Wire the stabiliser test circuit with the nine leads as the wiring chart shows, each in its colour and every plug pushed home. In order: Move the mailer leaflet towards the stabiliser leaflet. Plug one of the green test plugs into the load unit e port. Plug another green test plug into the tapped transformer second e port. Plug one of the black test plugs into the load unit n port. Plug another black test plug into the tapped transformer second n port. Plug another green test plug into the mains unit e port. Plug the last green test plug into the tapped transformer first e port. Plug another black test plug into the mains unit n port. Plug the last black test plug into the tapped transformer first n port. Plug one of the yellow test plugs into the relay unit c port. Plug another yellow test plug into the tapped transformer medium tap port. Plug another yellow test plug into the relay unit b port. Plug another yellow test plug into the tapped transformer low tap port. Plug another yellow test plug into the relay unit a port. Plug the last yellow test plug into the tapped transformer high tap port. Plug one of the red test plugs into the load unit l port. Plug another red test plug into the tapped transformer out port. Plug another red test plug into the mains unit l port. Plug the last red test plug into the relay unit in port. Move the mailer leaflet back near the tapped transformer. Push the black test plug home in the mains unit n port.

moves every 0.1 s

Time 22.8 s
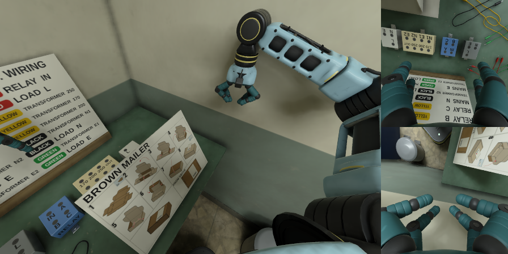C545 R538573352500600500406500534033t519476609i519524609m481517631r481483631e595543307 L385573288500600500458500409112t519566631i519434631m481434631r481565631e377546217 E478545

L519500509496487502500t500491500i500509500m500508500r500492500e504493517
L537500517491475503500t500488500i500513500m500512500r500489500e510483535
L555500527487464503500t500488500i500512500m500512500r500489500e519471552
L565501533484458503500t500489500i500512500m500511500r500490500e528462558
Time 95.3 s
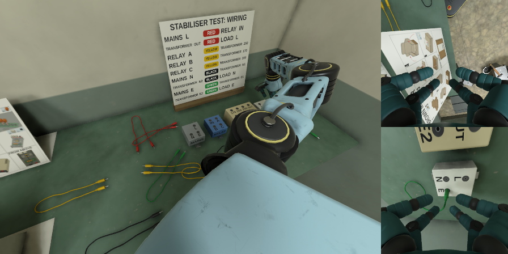C550 R607621400531595499466512593033t519476609i519524609m481517631r481483631e579552326 L370570212500600500518500402032t519524609i519476609m481483631r481516631e409528147 E443550

R482432467493467516500
R477452460489461518500
R476471457486458519500
R479485458483457518500
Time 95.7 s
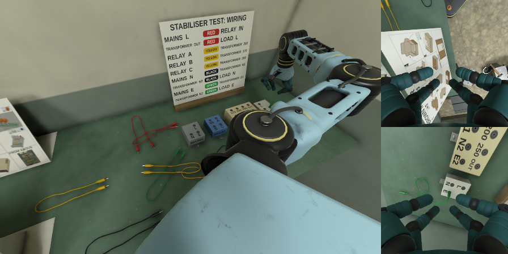C550 R600603389515599499432511572033t519476609i519524609m481517631r481483631e588547313 L370571212500600500518500402032t519524609i519476609m481483631r481516631e409528148 E443550

R484492461480456517500e504502492
R491494465478456515500
R496496469476456512500e494493511
R501496473475455509500e489480518
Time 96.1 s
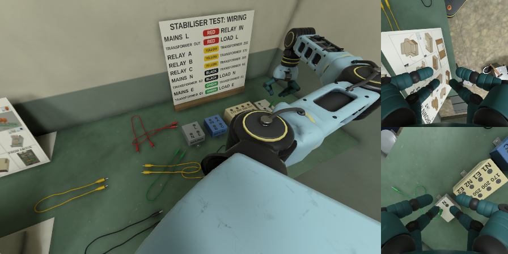C550 R596601378504598481405509531033t519476609i519524609m481517631r481483631e588546312 L370570212500600500518500402032t519524609i519476609m481483631r481516631e409528148 E443550

R503496475474455506500e485471520
R506496478473455502500e482470522
R508497480474456499500e483475519
R509498482474456495500e483476516
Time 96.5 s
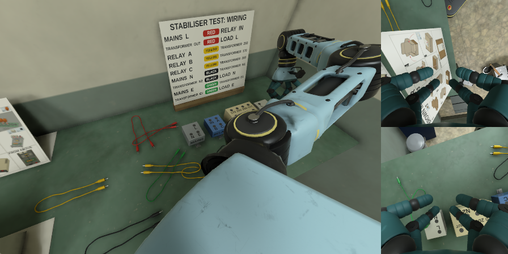C550 R598600370515590459402507479033t519476609i519524609m481517631r481483631e584538317 L370570212500600500518500402032t519524609i519476609m481483631r481516631e409528148 E443550

R510498482475456492500e487479510
R512498483476455489500e490480505
R513498484478455487500
R516498484480455484500
